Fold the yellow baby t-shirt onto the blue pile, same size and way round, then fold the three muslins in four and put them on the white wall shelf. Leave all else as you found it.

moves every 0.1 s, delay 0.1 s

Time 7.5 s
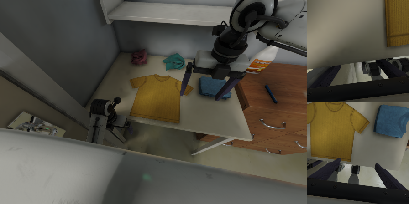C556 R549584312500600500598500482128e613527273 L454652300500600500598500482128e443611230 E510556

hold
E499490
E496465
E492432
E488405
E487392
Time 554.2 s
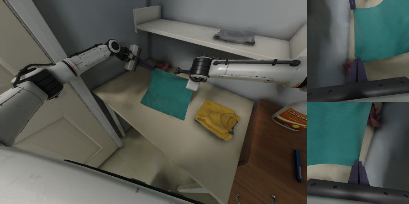C549 R559592370526569567531428562002e597525277 L502591401569562538469572438001e416551311 E514549

R506517507 L505519507501500500500
R504516506501500499500 L504517506
R503514504 L502514504501500499500
R503513502501500499500e497503502 L502512503501500499500
R502510502e497503502 L501510502
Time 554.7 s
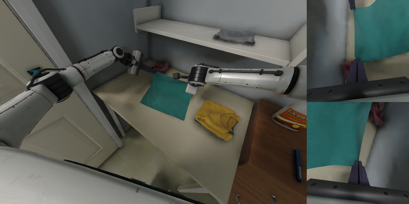C549 R562601373526568568530427561002e596530278 L504600404570561538469573439001e422556312 E514549

R500506502501500500500 L501507501501500500500
R500504499 L500504499
R499501497 L499500496
R497497491499500500500 L495495490499500500500
R495494486498500501500 L493491484498500501500
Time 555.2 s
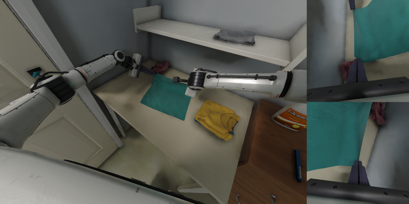C549 R562604373526567569530426560002e595531278 L504603404570561538470573439001e422558312 E514549

R494493485498500501500 L492490481498500501500
R494494484498500501500 L493491481498500501500
R493494484497500501500 L492493482497500501500e482492494
R493494483497500501500 L492492481497501501500e483491494
R493495483498500501500 L492494481498501501500e483492493
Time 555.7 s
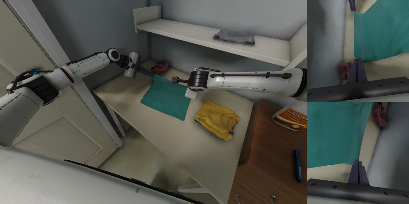C549 R558601364525571566531429563002e598528277 L500598394568563536469570436001e411555308 E514549

R493496483498501501500 L492496481498500501500
R493499483 L492499481498500501500
R493502483498500501500 L492502481
R493504484 L492505481498501500500
R492505484e499497500 L492505482
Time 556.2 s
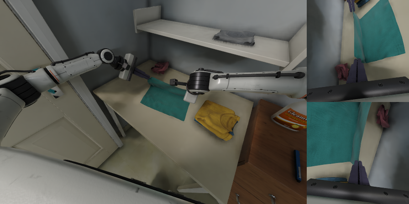C549 R554600355524573564533432566002e600526275 L495597383567566534467568434001e401552303 E514549

R493505484498500500500 L492506483499500501500
R493505485 L492507483498500501500
R494505487499500501500 L493507484
R494506488499500501500 L494507486
R495506488 L495507487499501501500
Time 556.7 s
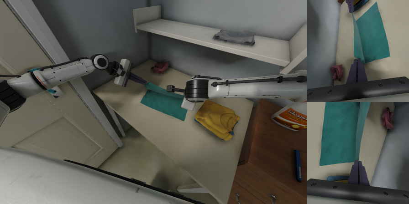C549 R550602346523575562534434567002e600526276 L491600374567567532467566432001e394552298 E514549

R495507489498500500500 L495507488498501501500
R495507489 L494508489
R496507490499500501500 L495508489499500500500
R497507491 L496508489
R497507492499500500500 L496508491499500501500
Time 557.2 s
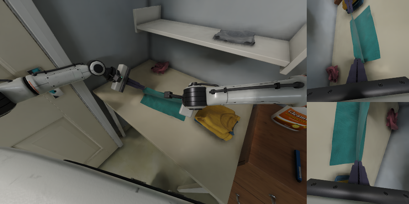C549 R548606340522577560534436569002e599528276 L488605367566568531466564431001e390552294 E514549

R496507492499500500500 L496508492
R496506493 L496508492499500500500
R498504495
hold
L501500500
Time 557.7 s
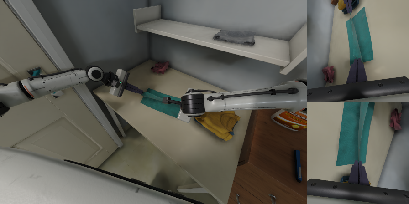C549 R546609336522577560534437569002e599530277 L486608363566569530465563430001e387553292 E514549

hold
hold
R499502497499500501500 L499503497e499496500
R497506493 L498507494499500501500
R496509491499501501500 L498509492
R496510490 L497512491
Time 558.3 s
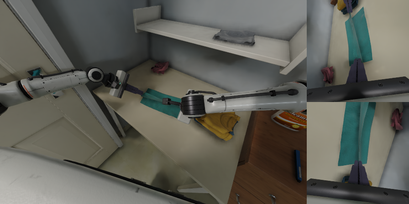C549 R545611335521578559535438570002e599530277 L486610362565570529465562430001e387552291 E514549

R495510488498500501500 L497512492499500501500
R495510488 L498510492
R496509491e497503502 L498509493499500500500
R497508492499500500500e497500502 L498508495499500500500
R498504495e498502501
